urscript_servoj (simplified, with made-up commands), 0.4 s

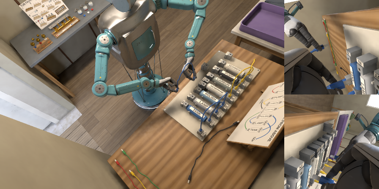R joints 64 54 -85 115 24 -17 -27, 515 -108 162, 85 15 -50, -17 99 0, 2, tips 14 35 124, 16 61 125, 7 45 62. L joints 87 36 -112 105 -10 -20 24, 548 35 161, 85 -15 -50, 17 98 0, 2, tips 16 -35 124, 16 -60 125, 7 -45 62. Torso joints 358. Base. Camera 877 -517 1147, -46 21 -87, 69 70 -20
right: servoj([1.1148, 0.9377, -1.4862, 2.0021, 0.4256, -0.2979, -0.4750])
right: rq_move(248)
right: set_thumb([0.014, 0.035, 0.124])
right: set_index([0.016, 0.061, 0.125])
right: set_middle([0.007, 0.045, 0.062])
left: servoj([1.5171, 0.6365, -1.9503, 1.8288, -0.1756, -0.3425, 0.4173])
left: rq_move(249)
left: set_thumb([0.016, -0.035, 0.124])
left: set_index([0.016, -0.060, 0.125])
left: set_middle([0.007, -0.045, 0.062])
set_torso([0.358])
set_base([0.000, 0.000, 0.0000])

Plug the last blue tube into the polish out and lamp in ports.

right: servoj([1.1185, 0.9390, -1.4872, 2.0047, 0.4281, -0.2992, -0.4753])
right: rq_move(255)
right: set_thumb([0.015, 0.051, 0.118])
right: set_index([0.018, 0.044, 0.119])
right: set_middle([0.006, 0.045, 0.062])
left: servoj([1.3526, 0.6739, -1.7309, 1.8313, 0.1470, -0.3421, -0.0317])
left: rq_move(255)
left: set_thumb([0.017, -0.051, 0.119])
left: set_index([0.019, -0.045, 0.120])
left: set_middle([0.006, -0.045, 0.063])
set_torso([0.357])
